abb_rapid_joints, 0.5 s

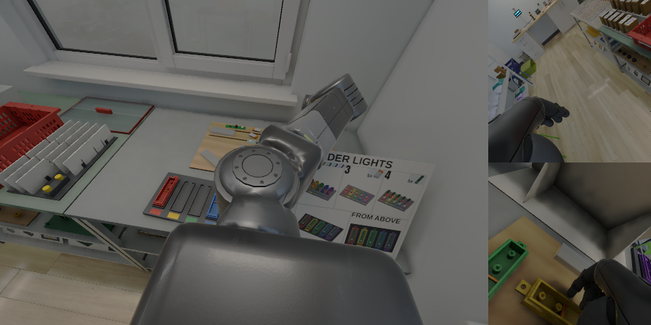R joints 91 121 -141 45 -46 94 2, -163 -666 27, 0 0 -100, 3 100 0, 26, tips 15 18 124, 15 75 125, 6 43 74, -10 41 66, -21 39 60. L joints 113 25 -57 78 69 -111 45, 516 139 525, 0 0 -100, -100 0 0, 96, tips 15 12 123, 21 -106 124, 4 -106 125, -13 -107 122, -28 -104 102. Torso joints 292. Base. Head -81 47. Camera 21 -82 602, 7 -67 -74, -99 -15 4
T_ROB_R: MoveAbsJ [91.0,121.3,-140.7,45.3,-46.3,93.7,1.9], vmax, fine, tool0;
T_ROB_R: g_MoveTo 26.4;
T_ROB_R: Set_thumb [15.4,18.0,124.2];
T_ROB_R: Set_index [15.1,75.5,125.2];
T_ROB_R: Set_middle [6.5,43.4,74.1];
T_ROB_R: Set_ring [-9.6,40.6,65.6];
T_ROB_R: Set_little [-21.0,39.4,59.7];
T_ROB_L: MoveAbsJ [112.8,24.6,-56.7,78.1,68.5,-111.4,44.8], vmax, fine, tool0;
T_ROB_L: g_MoveTo 96.0;
T_ROB_L: Set_thumb [15.1,12.0,123.1];
T_ROB_L: Set_index [21.1,-105.7,124.2];
T_ROB_L: Set_middle [4.0,-106.2,125.3];
T_ROB_L: Set_ring [-12.5,-106.9,121.5];
T_ROB_L: Set_little [-28.1,-104.4,102.2];
Set_torso [291.9];
Set_base [0.0,0.0,0.0];
Set_head [-81.3,46.9];

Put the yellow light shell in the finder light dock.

T_ROB_R: MoveAbsJ [91.8,121.4,-140.8,45.1,-47.0,93.9,2.1], vmax, fine, tool0;
T_ROB_R: g_MoveTo 19.7;
T_ROB_R: Set_thumb [15.4,23.0,124.3];
T_ROB_R: Set_index [15.1,71.3,125.2];
T_ROB_R: Set_middle [6.5,43.7,73.4];
T_ROB_R: Set_ring [-9.6,40.7,65.2];
T_ROB_R: Set_little [-20.7,39.4,59.7];
T_ROB_L: MoveAbsJ [112.5,24.7,-56.7,78.3,68.5,-111.3,45.0], vmax, fine, tool0;
Set_torso [293.2];
Set_base [0.1,0.1,0.0];
